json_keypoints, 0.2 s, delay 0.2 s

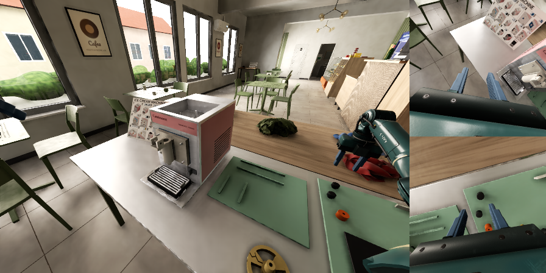R 422 -685 140, 0 0 -100, -71 -70 0, 50. L 510 381 413, 64 0 -77, 0 -100 0, 43. Base. Camera 117 -18 530, 85 -18 -50, -20 -98 0
{"right": {"points": [421.5, -684.9, 259.8, 446.3, -660.6, 139.7, 396.8, -709.7, 139.8]}, "left": {"points": [433.2, 380.5, 504.6, 510.0, 349.1, 412.4, 510.2, 412.1, 412.6]}, "base": [0.0, 0.0, 0.000]}

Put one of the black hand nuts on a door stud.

{"right": {"points": [421.8, -685.1, 259.5, 446.5, -660.8, 139.4, 397.1, -709.9, 139.5]}, "left": {"points": [433.7, 380.3, 504.6, 510.3, 348.9, 412.2, 510.6, 411.9, 412.5]}, "base": [-3.0, -12.5, 0.018]}
